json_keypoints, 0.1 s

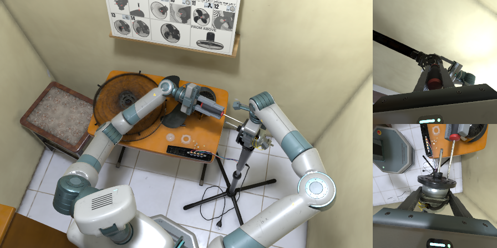R 640 -182 984, 0 -2 -100, 100 -2 0, 81. L 670 -17 983, 1 -100 3, 58 2 82, 30. Base. Camera 37 -263 2259, 36 24 -90, 50 -87 -3
{"right": {"points": [639.7, -179.2, 1103.9, 588.9, -180.3, 983.9, 690.3, -182.8, 983.9]}, "left": {"points": [669.2, 102.8, 980.3, 684.2, -16.5, 1003.7, 655.5, -17.7, 963.0]}, "base": [0.0, 0.0, 0.000]}

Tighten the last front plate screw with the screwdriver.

{"right": {"points": [639.7, -178.6, 1103.9, 594.1, -180.0, 983.9, 685.6, -181.5, 984.0]}, "left": {"points": [668.9, 103.3, 981.2, 681.6, -16.1, 1000.7, 658.6, -17.1, 967.8]}}
